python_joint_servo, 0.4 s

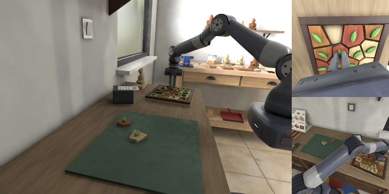R joints 39 70 41 0 70 38, 555 -400 53, 0 0 -100, -98 -22 0, 12. Torso joints 535. Base. Camera 424 788 344, 24 -92 -30, -96 -26 5
arm.servo_j([0.681, 1.220, 0.709, 0.001, 1.214, 0.670])
arm.gripper.move(0.012)
torso.move(0.535)
base.move(0.000, 0.000, 0.000)

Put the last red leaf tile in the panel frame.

arm.servo_j([0.680, 1.237, 0.714, 0.001, 1.191, 0.671])
arm.gripper.move(0.000)
